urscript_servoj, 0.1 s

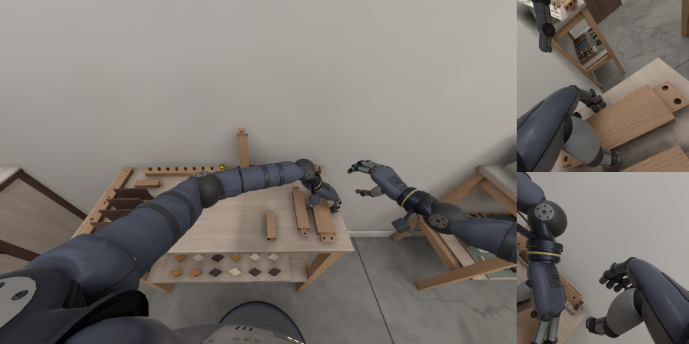R joints 90 72 -119 111 -84 -15 164, 562 -226 171, 51 39 -76, 60 47 65, 57, tips 15 11 125, 21 83 126, 4 83 125, -12 84 122, -28 86 109. L joints 63 1 -81 61 80 -50 -24, 529 -153 20, -7 -1 -100, -21 98 1, 74, tips 15 -2 125, 24 -91 126, 6 -91 126, -10 -40 66, -21 -39 60. Torso joints 766. Base. Head 12 47. Camera 128 16 617, 67 14 -73, 21 -98 0
servoj([1.5639, 1.2482, -2.0713, 1.9360, -1.4593, -0.2603, 2.8582]) # right
rq_move(103) # right
set_thumb([0.015, 0.011, 0.125]) # right
set_index([0.021, 0.083, 0.126]) # right
set_middle([0.004, 0.083, 0.125]) # right
set_ring([-0.012, 0.084, 0.122]) # right
set_little([-0.028, 0.086, 0.109]) # right
servoj([1.0946, 0.0184, -1.4208, 1.0722, 1.3997, -0.8812, -0.4145]) # left
rq_move(60) # left
set_thumb([0.015, -0.002, 0.125]) # left
set_index([0.024, -0.091, 0.126]) # left
set_middle([0.006, -0.091, 0.126]) # left
set_ring([-0.010, -0.040, 0.066]) # left
set_little([-0.021, -0.039, 0.060]) # left
set_torso([0.766])
set_base([0.000, 0.000, 0.0000])
set_head([0.2089, 0.8210])

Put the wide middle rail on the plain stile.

servoj([1.5637, 1.2487, -2.0712, 1.9355, -1.4631, -0.2604, 2.8618]) # right
rq_move(102) # right
set_middle([0.004, 0.084, 0.125]) # right
servoj([1.0935, 0.0258, -1.4210, 1.0813, 1.3980, -0.8819, -0.4115]) # left
set_thumb([0.015, -0.004, 0.125]) # left
set_ring([-0.010, -0.040, 0.065]) # left
set_little([-0.021, -0.039, 0.059]) # left
set_base([0.000, 0.000, -0.0001])
set_head([0.2112, 0.8205])
